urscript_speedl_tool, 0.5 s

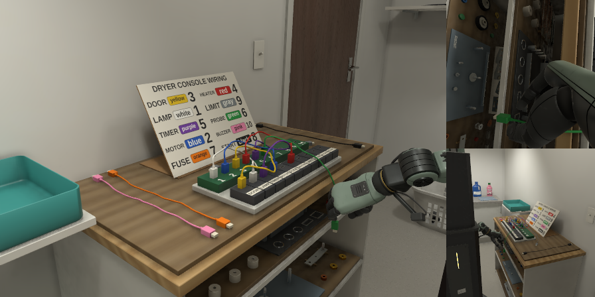R 331 498 896, 7 74 67, -99 11 -2, 16, tips 20 31 149, 21 81 151, 8 52 90, -13 48 80. Base. Camera 1267, 0 32 95, 100 0 0

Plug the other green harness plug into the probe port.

speedl(in_tool([0.009, 0.024, 0.053, 0.08, -0.26, 0.52]), a=5)
rq_move(219)
set_thumb([0.000, 0.000, 0.000])
set_index([0.000, 0.000, 0.000])
set_middle([0.000, 0.000, 0.000])
set_ring([0.000, 0.000, 0.000])
set_base([0.000, 0.000, 0.000])
